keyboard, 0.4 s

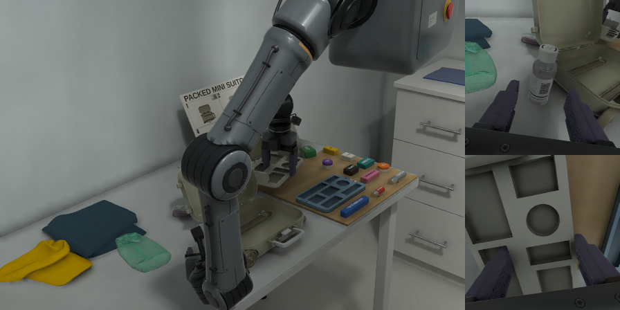R 117 813 1677, 0 100 1, 87 0 -49, 78. L -95 811 1222, -10 28 96, 99 0 11, 59. Base. Camera 877, -1 41 91, 100 4 0

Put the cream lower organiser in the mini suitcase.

R> d71 r19 s57 e3 x8
